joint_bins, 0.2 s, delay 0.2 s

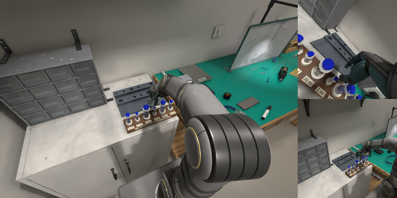R joints 8 -9 -11 128 23 26 -37, 431 -87 102, 0 0 -100, 100 -1 0, 14, tips 13 21 104, 13 58 106, 5 36 62. Torso joints 537. Base. Head -24 46. Camera 13 126 603, 63 -28 -72, -41 -91 0

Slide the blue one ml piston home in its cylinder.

129 130 131 105 119 148 141 151 128 122 128 128 134 128 128 128 128 128 128 128 128 128 128
